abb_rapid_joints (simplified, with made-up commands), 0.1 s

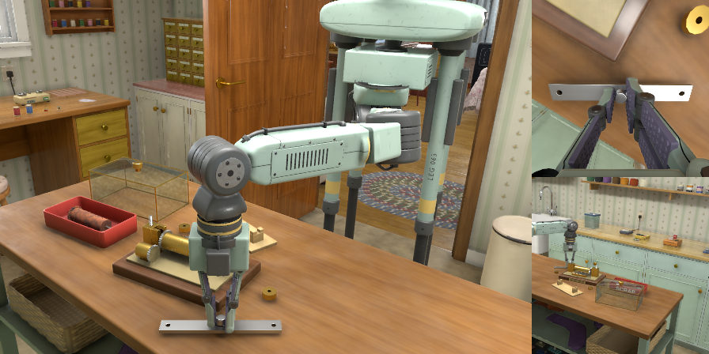R joints -23 101 96 57 -103 -91 -61, 886 -63 869, 0 0 -100, -47 88 0, 14. Torso joints 614. Base. Camera 1394 254 1331, -84 -41 -36, -44 90 2
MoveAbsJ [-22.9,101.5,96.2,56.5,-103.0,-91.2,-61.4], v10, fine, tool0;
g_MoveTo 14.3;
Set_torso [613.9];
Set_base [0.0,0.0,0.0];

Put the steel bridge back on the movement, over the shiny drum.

MoveAbsJ [-22.3,104.0,95.2,55.9,-104.6,-93.6,-60.2], v200, fine, tool0;
g_MoveTo 9.3;
Set_torso [615.2];
